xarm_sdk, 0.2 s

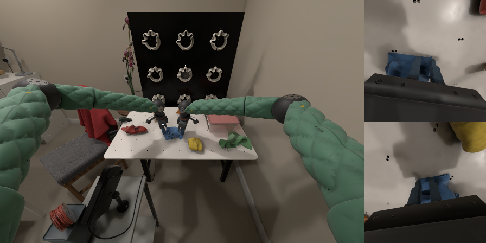R 860 26 14, 2 8 -100, -98 21 0, 19. L 865 164 14, 3 -9 -100, 92 39 0, 22. Base. Head 2 36. Camera 154 5 637, 80 3 -60, 4 -100 0
right.set_servo_cartesian([859.7, 25.8, 14.0, -180.0, 4.9, -102.2])
right.set_gripper_position(147)
left.set_servo_cartesian([865.3, 164.3, 14.1, -179.9, 5.3, 112.8])
left.set_gripper_position(167)
base.move(0.0, 0.0, 0.0)
head.move(2.0, 36.1)

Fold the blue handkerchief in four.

right.set_servo_cartesian([859.8, 25.6, 12.9, -180.0, 4.9, -102.2])
right.set_gripper_position(145)
left.set_servo_cartesian([865.4, 164.3, 13.5, -179.9, 5.1, 112.8])
head.move(1.9, 36.0)
